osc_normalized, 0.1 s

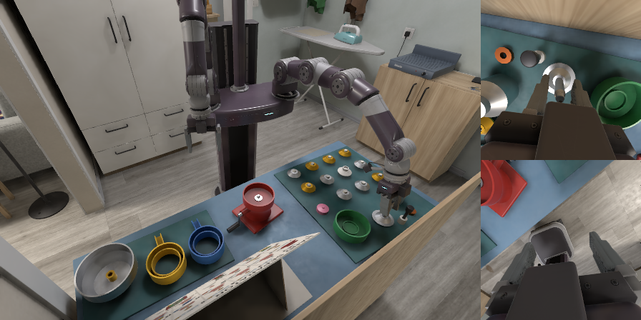R 310 -244 211, 14 -3 -99, -21 -98 0, 94. L 663 319 72, 24 6 -97, 21 -98 0, 40. Base. Camera 1025 -317 740, -74 21 -64, 29 96 -1

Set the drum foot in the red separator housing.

[0.000, 0.000, 0.000, 0.000, 0.000, 0.000, -1.00, 0.000, 0.000, 0.000, 0.000, 0.000, 0.000, 0.75, 0.000, 0.000, 0.000]
